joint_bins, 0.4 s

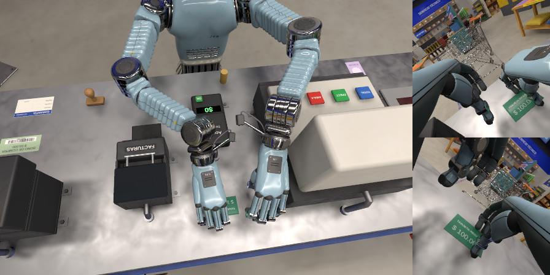R joints 102 41 -67 64 54 -59 48, 819 -53 15, 4 1 -100, 100 8 4, 41, tips 16 61 127, 25 118 127, 6 119 127, -11 115 122, -28 118 106. L joints 118 45 -88 55 91 -46 33, 818 39 91, 0 -14 -99, -98 21 -3, 54, tips 16 -54 128, 25 -124 127, 6 -125 127, -11 -125 122, -27 -128 106. Torso joints 207. Camera 927 -110 712, -43 8 -90, 14 99 2

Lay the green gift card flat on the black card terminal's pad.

120 142 120 163 90 138 167 90 128 128 128 128 127 128 128 128 128 128 126 128 128 126 128 127 128 128 127 128 129 128 127 128 128 128 128 128 128 128 128 128 128 128 128 128 128 128 129
